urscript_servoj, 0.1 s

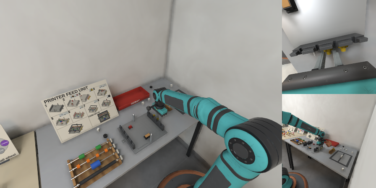R joints 29 -7 123 0 64 77, 486 -234 33, 0 0 -100, 96 -27 0, 24. Camera 143 375 793, 51 -61 -61, -78 -63 -1
servoj([0.5036, -0.1267, 2.1478, 0.0005, 1.1191, 1.3406])
rq_move(200)

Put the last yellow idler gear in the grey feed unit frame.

servoj([0.5044, -0.1345, 2.1320, 0.0007, 1.1426, 1.3398])
